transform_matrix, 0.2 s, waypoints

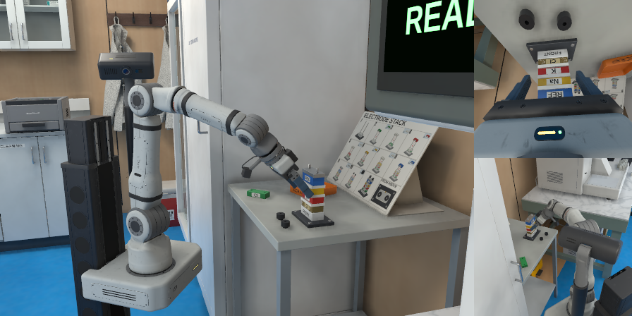R 569 0 98, 53 35 -77, -56 83 0, 92. Base. Camera 776 -1106 430, -33 92 -21, 94 34 -2
matrix: -0.638 -0.557 0.532 0.569 -0.430 0.831 0.354 0.000 -0.639 -0.003 -0.769 0.098; gripper: 0.092
base: 0.000 0.000 0.000

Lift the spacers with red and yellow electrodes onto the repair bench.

matrix: -0.639 -0.556 0.531 0.573 -0.430 0.831 0.353 0.004 -0.638 -0.003 -0.770 0.094
